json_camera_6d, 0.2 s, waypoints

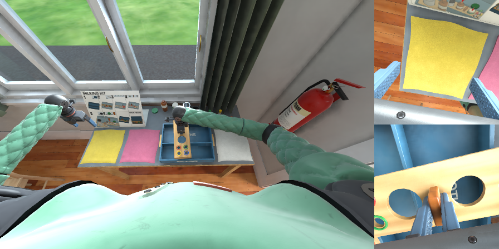R -42 49 877, 0 53 85, -8 -84 53, 14. L -662 3 811, 0 54 84, 100 0 0, 110. Base. Head 0 57. Camera 901, 0 -54 -84
{"right": {"position": [-0.042, 0.049, 0.877], "rotation": [-0.997, 0.065, -0.042, -0.077, -0.843, 0.532], "gripper": 0.014}, "left": {"position": [-0.662, 0.003, 0.811], "rotation": [-0.001, -0.843, 0.538, 1.000, 0.000, 0.002], "gripper": 0.110}, "base": [0.000, 0.000, 0.000], "head": [-0.001, 0.999]}

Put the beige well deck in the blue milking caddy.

{"right": {"position": [-0.029, 0.078, 0.861], "rotation": [-0.873, 0.412, -0.262, -0.489, -0.736, 0.469], "gripper": 0.000}, "left": {"position": [-0.662, 0.004, 0.810], "rotation": [-0.001, -0.844, 0.537, 1.000, 0.000, 0.003], "gripper": 0.110}, "base": [0.000, 0.000, 0.001], "head": [0.000, 0.999]}
